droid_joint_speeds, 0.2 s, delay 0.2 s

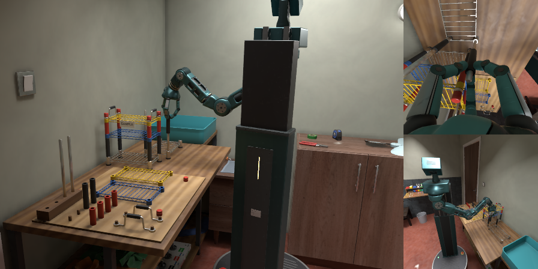R joints -101 49 83 -13 -89 -157, -20 578 242, -10 9 -99, -26 -96 -6, 16, tips 0 -16 152, 13 8 152, -16 9 152. Torso joints 661. Base. Camera -1529 -474 603, 85 47 -24, 49 -87 2

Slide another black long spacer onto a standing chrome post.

[0.20, -0.57, 0.45, 0.42, 0.68, 0.20, 0.99, 0.000, 0.000, 0.000, 0.000, 0.000, 0.000, 0.000, 0.000, 0.000, 0.000, 0.000, 0.000, 0.00]
